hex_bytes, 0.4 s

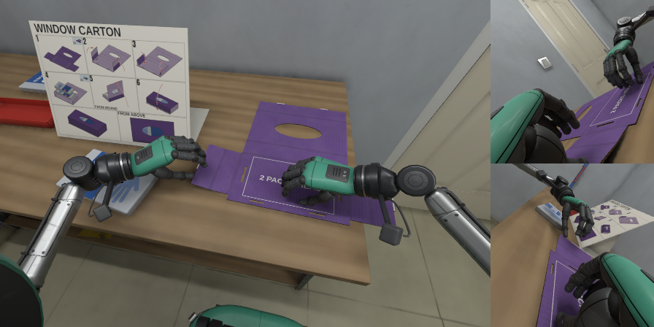R 103 448 260, -38 91 16, -85 -41 33, 28, tips 16 24 125, 21 67 126, 4 67 125, -12 68 122, -27 70 109. L -125 424 324, 66 71 25, -66 71 -25, 37, tips 12 -15 125, 21 -67 125, 4 -68 125, -12 -67 122, -27 -70 109. Base. Head 12 45. Camera 476, -2 78 62, 100 2 0

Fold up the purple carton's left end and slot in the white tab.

8008008008007F67FE9ED7F282D80D8008008008008008008008008008008008009296BD8F191280A802CED8247887EA8008008008008008008008008008008008007FE804803800800
